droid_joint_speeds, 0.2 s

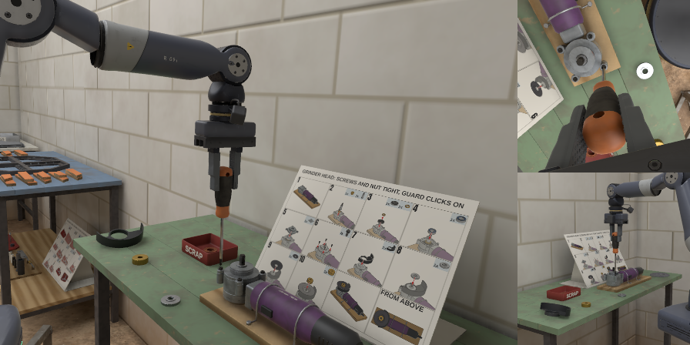R joints -14 29 64 0 87 -93, 531 114 254, 1 0 -100, -96 -29 -1, 31. Torso joints 453. Camera 348 -617 411, 32 93 -17, 95 -32 6

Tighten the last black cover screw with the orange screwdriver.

[0.01, 0.04, -0.06, 0.02, 0.03, -2.23, 1.00, 0.000]
